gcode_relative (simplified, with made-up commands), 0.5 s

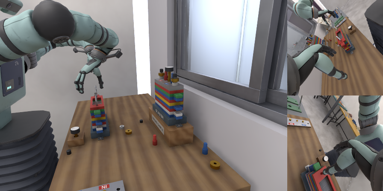R 412 -115 1026, 0 2 -100, -90 -45 -1, 71, tips 13 -3 104, 20 81 105, 5 81 105. L 413 260 1041, 0 0 -100, -31 95 0, 71, tips 13 2 104, 20 -81 105, 5 -81 105. Base. Camera 450 -800 1180, 23 93 -28, 97 -25 -5

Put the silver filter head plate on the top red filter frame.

T1 G91 G1 X-8.2 Y-121.1 Z-49.2 A-0.2 B-0.5 C25.1 S70.9
T2 G91 G1 X0.0 Y0.0 Z0.0 A0.0 B0.0 C0.0 S70.9
